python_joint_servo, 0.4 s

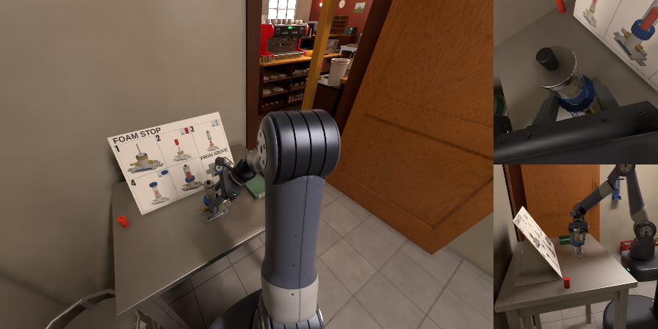R joints 17 25 101 -128 -69 -120, 465 51 67, 17 72 -67, 97 -23 0, 54. Torso joints 403. Camera 19 116 580, 70 -33 -63, -43 -91 0
arm.servo_j([0.291, 0.443, 1.757, -2.231, -1.205, -2.096])
arm.gripper.move(0.054)
torso.move(0.403)

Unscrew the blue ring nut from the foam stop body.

arm.servo_j([0.204, 0.679, 1.381, -2.504, -1.663, -2.357])
arm.gripper.move(0.045)
